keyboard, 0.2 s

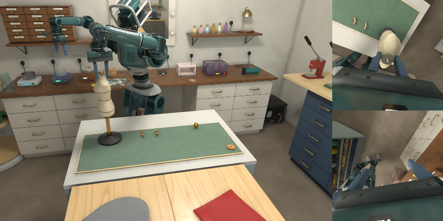R -755 383 1677, 0 100 0, -77 0 64, 110. L -306 353 1061, -1 100 0, -93 -1 -38, 36. Base. Camera 730, 0 45 89, 100 0 0

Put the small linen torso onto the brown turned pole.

L> f4 w1 x36
